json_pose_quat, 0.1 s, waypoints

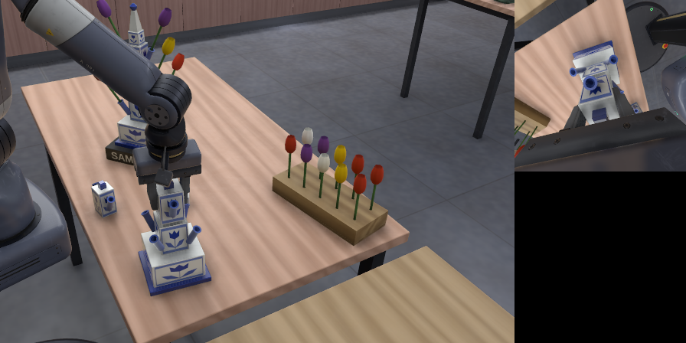R 303 -234 176, 7 16 -99, -92 39 0, 46. Base. Camera -129 -887 759, 59 58 -56, 72 -70 3
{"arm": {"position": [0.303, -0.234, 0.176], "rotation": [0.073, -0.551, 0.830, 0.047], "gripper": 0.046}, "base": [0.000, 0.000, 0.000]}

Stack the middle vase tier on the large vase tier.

{"arm": {"position": [0.303, -0.235, 0.172], "gripper": 0.036}}
